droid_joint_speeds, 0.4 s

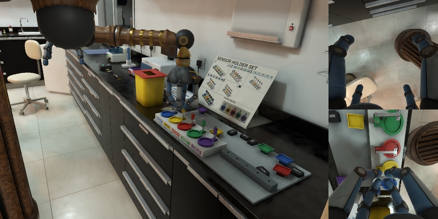R joints -46 82 94 117 99 89 7, 587 -337 113, -1 -3 -100, -20 98 -2, 18, tips 0 -19 178, 18 -1 178, -1 18 178, -19 0 177. L joints 66 105 -86 132 -77 83 -25, 508 267 263, 0 0 -100, 0 -100 0, 195, tips 0 110 179, 110 0 179, 0 -110 179, -110 0 179. Torso joints 375. Base. Camera -336 -696 506, 83 40 -39, 45 -89 4

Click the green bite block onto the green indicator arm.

[0.01, 0.05, -0.07, 0.02, -0.08, 0.04, -0.02, 0.78, 0.000, -0.036, 0.003, 0.037, 0.001, 0.004, 0.002, 0.037, 0.003, -0.034, 0.000, 0.005, 0.00, 0.00, 0.00, 0.00, 0.00, 0.00, 0.00, 0.00, 0.000, 0.000, 0.000, 0.000, 0.000, 0.000, 0.000, 0.000, 0.000, 0.000, 0.000, 0.000, 0.000, 0.000, 0.000, 0.000]
